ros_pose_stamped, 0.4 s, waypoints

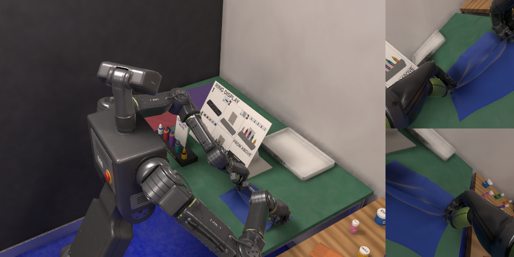R 514 -213 32, 1 6 -100, 100 9 2, 0, tips 17 38 124, 21 54 125, 5 52 123, -13 55 122, -27 57 109. L 485 -13 52, 2 2 -100, -100 6 -2, 0, tips 11 -43 124, 24 -46 124, 4 -55 127, -12 -47 121, -27 -49 109. Base. Camera -348 -1101 1347, 39 70 -59, 88 -48 1
right_pose: {position: {x: 0.5137, y: -0.2128, z: 0.0323}, orientation: {x: -0.675, y: -0.737, z: -0.028, w: 0.016}}
right_gripper: {position: 0.0000}
right_thumb: {thumb_x: 0.0174, thumb_y: 0.0383, thumb_z: 0.1241}
right_index: {index_x: 0.0208, index_y: 0.0541, index_z: 0.1248}
right_middle: {middle_x: 0.0046, middle_y: 0.0520, middle_z: 0.1225}
right_ring: {ring_x: -0.0127, ring_y: 0.0553, ring_z: 0.1218}
right_little: {little_x: -0.0272, little_y: 0.0573, little_z: 0.1094}
left_pose: {position: {x: 0.4852, y: -0.0126, z: 0.0522}, orientation: {x: -0.686, y: 0.727, z: 0.001, w: 0.015}}
left_gripper: {position: 0.0000}
left_thumb: {thumb_x: 0.0110, thumb_y: -0.0426, thumb_z: 0.1243}
left_index: {index_x: 0.0242, index_y: -0.0462, index_z: 0.1244}
left_middle: {middle_x: 0.0040, middle_y: -0.0547, middle_z: 0.1273}
left_ring: {ring_x: -0.0125, ring_y: -0.0469, ring_z: 0.1211}
left_little: {little_x: -0.0275, little_y: -0.0487, little_z: 0.1094}
base: {forward: 0.0000, left: 0.0000, turn_left: 0.000}

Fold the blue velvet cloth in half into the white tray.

right_pose: {position: {x: 0.5081, y: -0.2144, z: 0.0520}, orientation: {x: -0.674, y: -0.738, z: -0.035, w: 0.017}}
right_thumb: {thumb_x: 0.0180, thumb_y: 0.0445, thumb_z: 0.1222}
right_index: {index_x: 0.0207, index_y: 0.0490, index_z: 0.1230}
right_middle: {middle_x: 0.0048, middle_y: 0.0480, middle_z: 0.1203}
right_ring: {ring_x: -0.0127, ring_y: 0.0551, ring_z: 0.1218}
right_little: {little_x: -0.0270, little_y: 0.0573, little_z: 0.1094}
left_pose: {position: {x: 0.4862, y: -0.0127, z: 0.0575}, orientation: {x: -0.688, y: 0.725, z: 0.001, w: 0.015}}
left_thumb: {thumb_x: 0.0174, thumb_y: -0.0665, thumb_z: 0.1140}
left_index: {index_x: 0.0199, index_y: -0.0363, index_z: 0.1193}
left_middle: {middle_x: 0.0048, middle_y: -0.0442, middle_z: 0.1224}
left_ring: {ring_x: -0.0125, ring_y: -0.0473, ring_z: 0.1211}
left_little: {little_x: -0.0272, little_y: -0.0489, little_z: 0.1094}
base: {forward: 0.0001, left: 0.0003, turn_left: 0.000}
